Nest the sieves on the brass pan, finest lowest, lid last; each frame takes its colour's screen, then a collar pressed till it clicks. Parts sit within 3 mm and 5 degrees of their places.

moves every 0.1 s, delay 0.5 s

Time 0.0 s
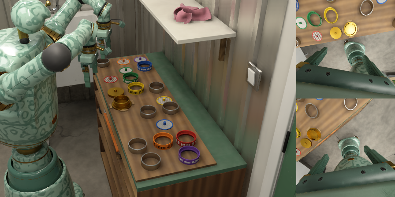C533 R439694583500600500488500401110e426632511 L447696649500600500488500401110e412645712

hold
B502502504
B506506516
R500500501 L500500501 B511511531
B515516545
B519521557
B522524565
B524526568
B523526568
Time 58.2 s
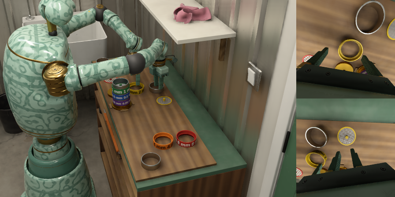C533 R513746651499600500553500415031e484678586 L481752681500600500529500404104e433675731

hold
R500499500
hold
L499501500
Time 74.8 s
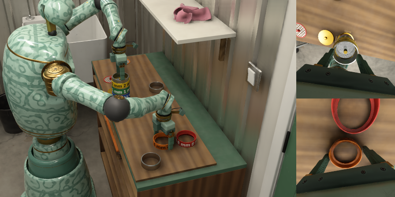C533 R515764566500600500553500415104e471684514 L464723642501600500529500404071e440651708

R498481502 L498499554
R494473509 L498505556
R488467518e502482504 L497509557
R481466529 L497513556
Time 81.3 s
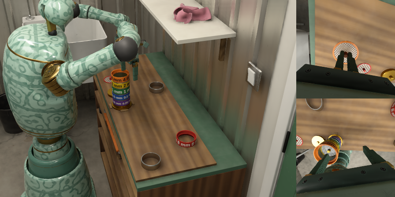C533 R476713627500600500553500415104e478647553 L462747745500600501529500404012e391678755

R540525466 L502476445
R542525467 L502475445499500500500e529473480
R543524467 L502475444
R543524467 L501475445
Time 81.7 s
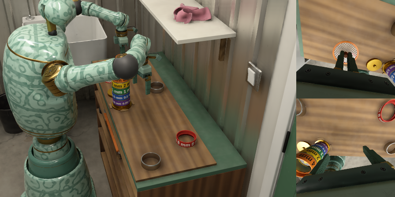C533 R492722607500600500553501415104e479657537 L462735720500600500529500404012e398673753

R543523468 L501475445
R543524468 L501476445
R542523469499500499500 L502477444
R536522473 L502479443
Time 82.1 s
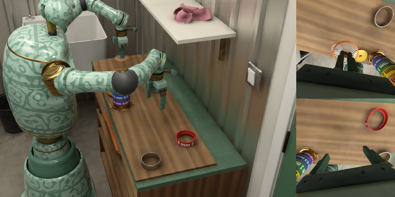C533 R509733593499600500553501415104e478667528 L463726698500600501529501404012e409664746

R529519478 L501482444
R520515485 L501489447
R513511492 L501496452
R507507497 L500504463
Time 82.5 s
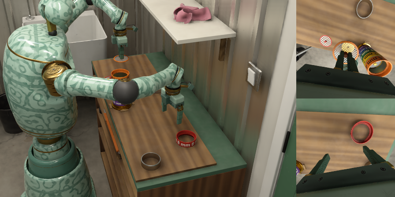C533 R525741582499600501553501415104e479675527 L463717679500600501529501404012e421652734

R502504499 L500508475
R500501501500500500500 L500509487
L500507495
L499505499
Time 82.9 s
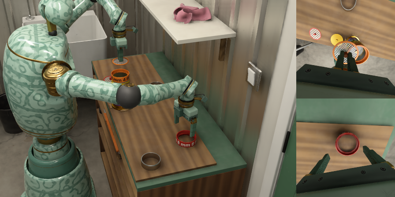C533 R539751570499600500553500415104e481681530 L464709654500600501529501404012e431643717

hold
hold
L500500500
hold
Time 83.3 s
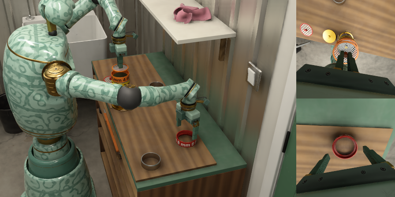C533 R541753569500600500553500415104e482683531 L464711643500600501529501404012e436643707

hold
L499507500
L498515499
L498517499
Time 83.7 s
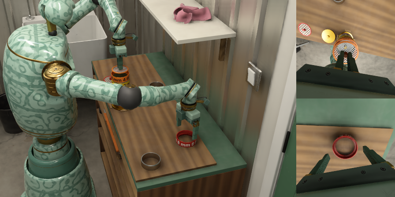C533 R541753570500600500553500415104e482683531 L464713642500600501529501404012e437644707

L499514500
L499511500
L499509500
L500505500
